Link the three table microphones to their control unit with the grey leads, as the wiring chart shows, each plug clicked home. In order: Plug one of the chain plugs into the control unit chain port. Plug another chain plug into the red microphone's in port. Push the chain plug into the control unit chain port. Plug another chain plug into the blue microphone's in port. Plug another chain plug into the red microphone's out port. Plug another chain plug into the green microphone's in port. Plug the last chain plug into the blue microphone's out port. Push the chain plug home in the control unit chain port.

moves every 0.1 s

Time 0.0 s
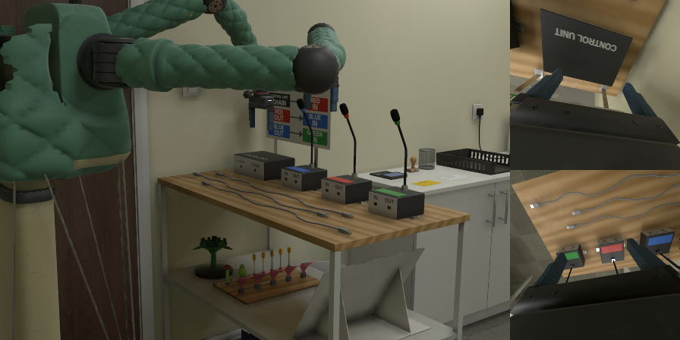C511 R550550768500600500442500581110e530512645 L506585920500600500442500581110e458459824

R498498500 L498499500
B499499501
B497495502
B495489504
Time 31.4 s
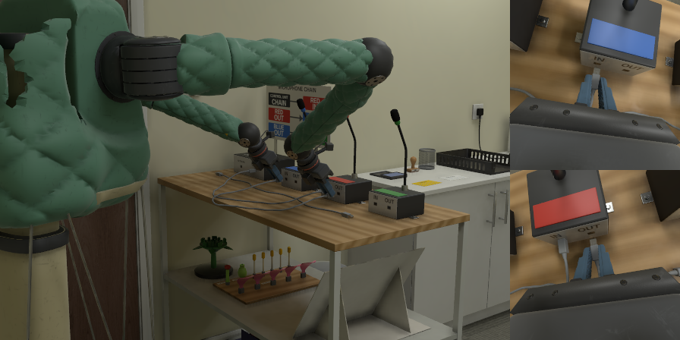C511 R562621784552578534555500417014e567508663 L522621844551579535556500417014e376526815

hold
hold
hold
R502499501 L501498501500501500500
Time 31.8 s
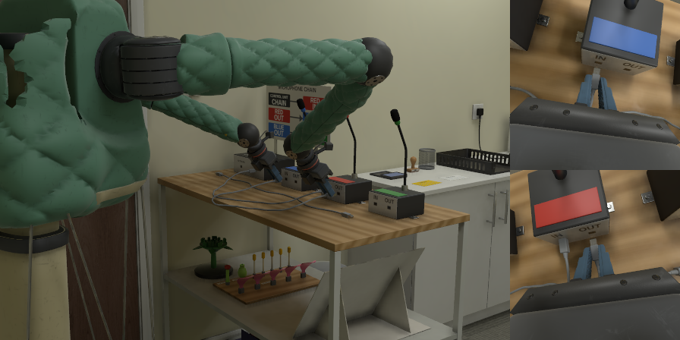C511 R561621784552578534555500417014e567508663 L521621844551579535556500417014e376526816

R505499503500499500500 L503498502
R506499504 L504498503
R505498503 L504498502
R504498502 L504498503
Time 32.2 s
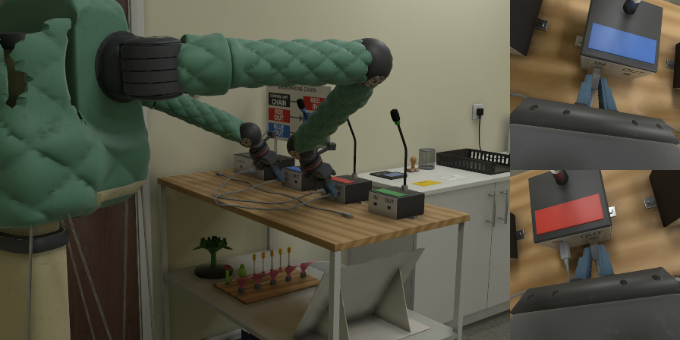C511 R564621786552578535556500417014e567509664 L523621845551579534555500417014e378526815

R505498503 L505498503
R507498505 L507498504
R509499506 L509499506
R509499507 L509499506
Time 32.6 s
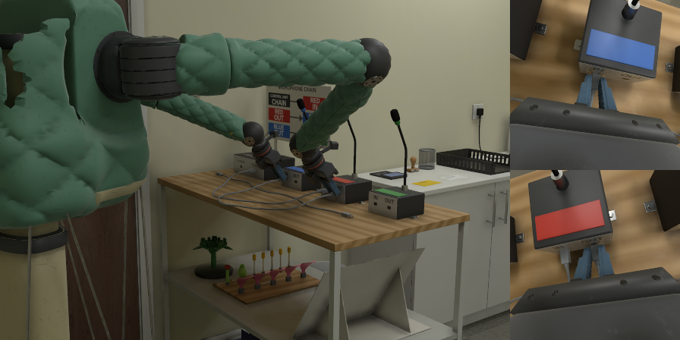C511 R566621787551579534556499417014e566509665 L525621847551579534555500417014e380527814

R510499508 L510499507
R508499506
hold
R502499502 L502499502
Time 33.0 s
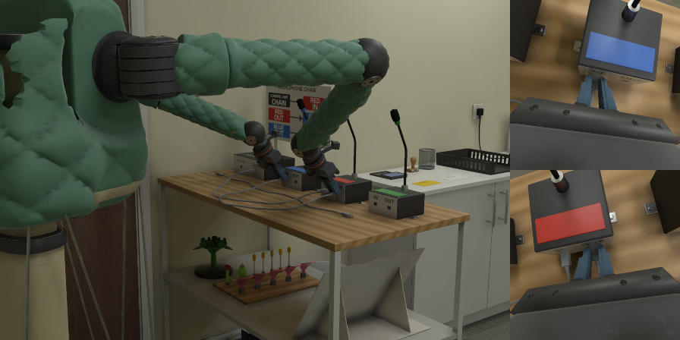C511 R567621788551579534556499417014e566509665 L526621847550580533555500417014e382527814

R498499499 L498499499
R497499498 L497499498e502502499
hold
hold
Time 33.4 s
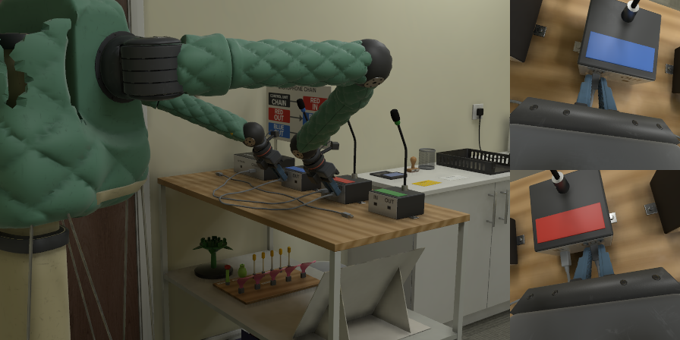C511 R567621788552578535556500417014e567509664 L526621847552579534555500417014e381526815

R498498498500500501513 L498499498500500500513
hold
hold
hold
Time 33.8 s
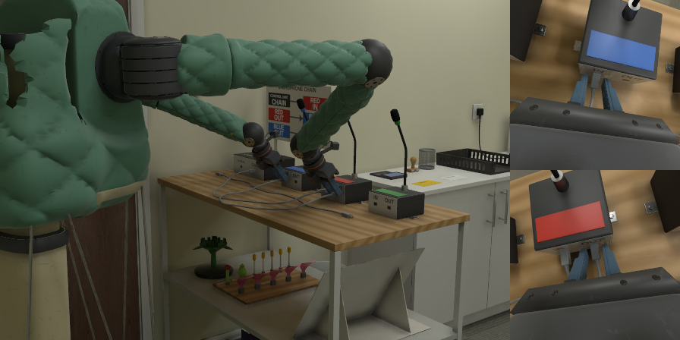C511 R566621787551579535556500417027e567509664 L526621847552579534555500417027e380526815

L499497499
R497493498 L496493499
R496487495500501500500 L492486499
R494478487500504500500 L482478506500497500500
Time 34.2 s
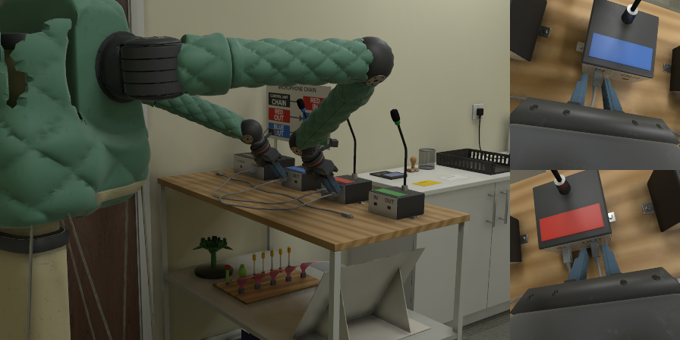C511 R565617786552579534555500416027e567508663 L523617847551579534556500417027e378525815

R494472479500509500500e501489497 L471473515500491500500
R497474474500518500500e499493502 L463476525500482500500
R501481472500527500515e497500507 L461481532500474500515
R504489470499531500500e496505511 L459488538500470500500e496501501
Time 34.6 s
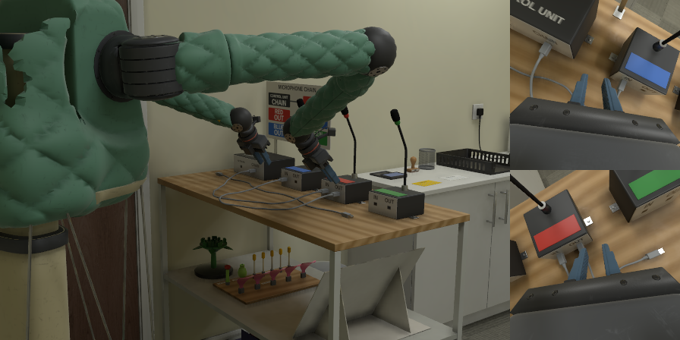C511 R564608775559578518528501404027e568502660 L508608859539578548578499437027e368520817

R505493470499531500500e496507511 L459493540500470500500e499503500
R505495469500532500500e497508510 L458495541500471501500e503504500
R505497467500532500500 L457497541500471501500e505506499
R505500467499532500500 L457498542500471500500e509509499
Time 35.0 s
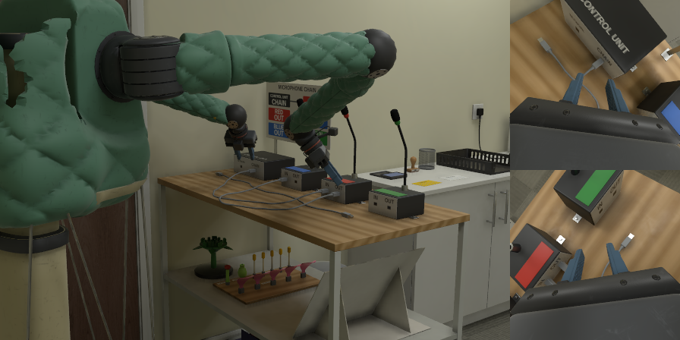C511 R567606763561579493487501401042e568503660 L492607875518579559596499471042e364519818

R505501469499532500500 L459500541500471500500e514511498
R505504471499532500500 L461502540501470501500
R504506473499531500500 L464504537501470501500
R503507477500530500500 L468507533500470500500
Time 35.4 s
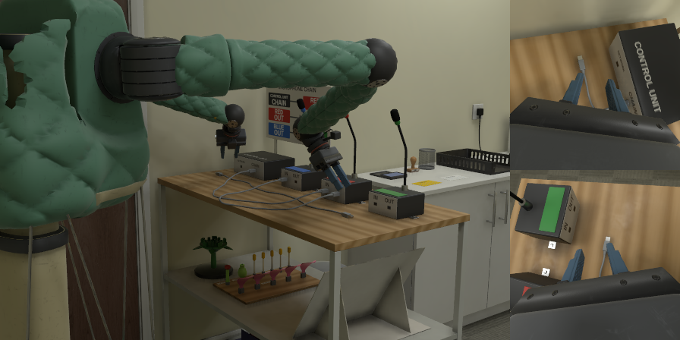C511 R569609750549579462439500421042e569509659 L473609895488579560598499520042e366522818

R502507481500527500500 L473507527500471500500
R501506486500522500500e496517510 L480506518500476501500
R500507489499517500500e495512511 L486506512501481501500
R500505493500511500500e496512509 L492505507501488500500
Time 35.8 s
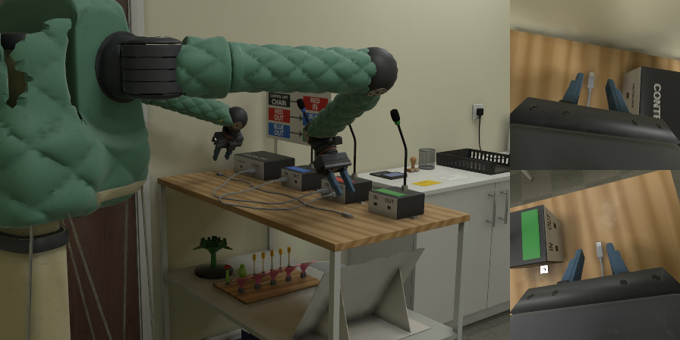C511 R569612745535578449418500443042e569514659 L466612904469579553586500551042e375527816

R499505496500506500500 L496505504500493500500e528512491
Le525511493
hold
R499500498 L498500498
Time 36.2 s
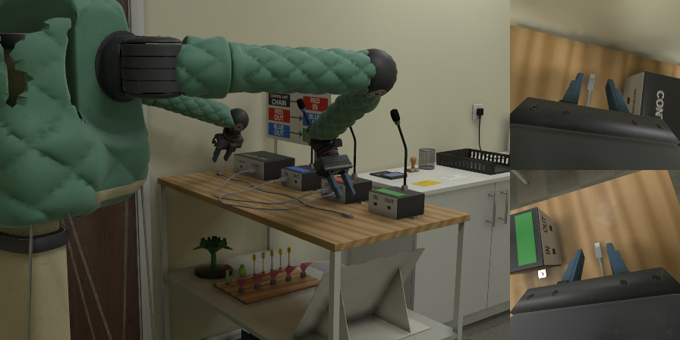C511 R569613745534578448416500445042e569515659 L465614904466579551584500555042e378528815

L499498499
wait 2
L500498499
hold
L500498498
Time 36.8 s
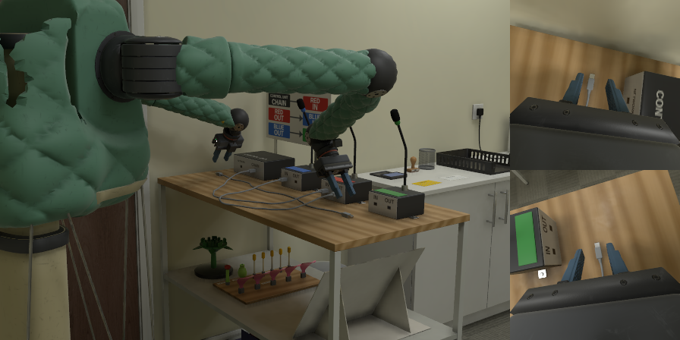C511 R569613745534578448416500445042e569515659 L465614904467579552584500554042e378528815

hold
hold
hold
R500503498500501500483 L499503499500500500483
R501509497 L498509498
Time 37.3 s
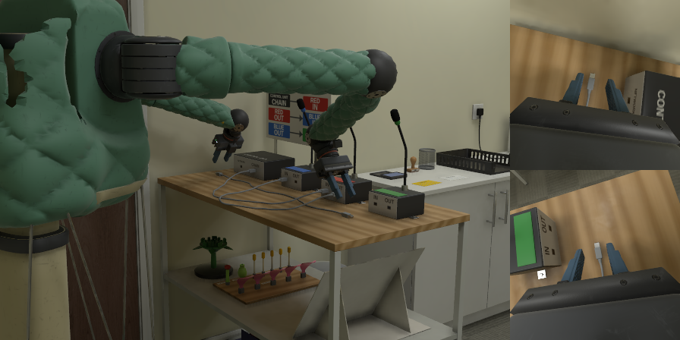C511 R569615744533578448416500446041e569515659 L465615904467579552584500554042e378529815

R501518496500501500500 L498517498500499500500
R500523496 L499521498
R500522497500501500500 L499521498501499500500
R500517498 L499517498
